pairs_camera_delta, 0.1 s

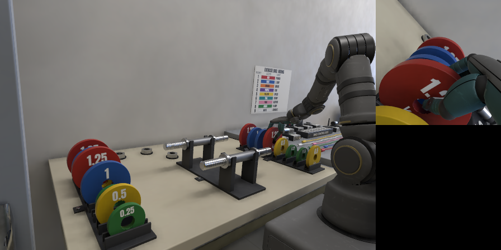R 379 53 973, -17 92 36, -55 -39 74, 7, tips 13 28 104, 20 48 105, 7 48 105. Base. Camera 301, 4 -98 -18

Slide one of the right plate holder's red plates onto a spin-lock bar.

position x=+1 y=-5 z=-1 rotation rx=+0.4 ry=+0.0 rz=+0.3 grip=-7 thumb thumb_x=+3 thumb_y=+28 thumb_z=-13 index index_x=-3 index_y=-13 index_z=-6 middle middle_x=-3 middle_y=-13 middle_z=-7
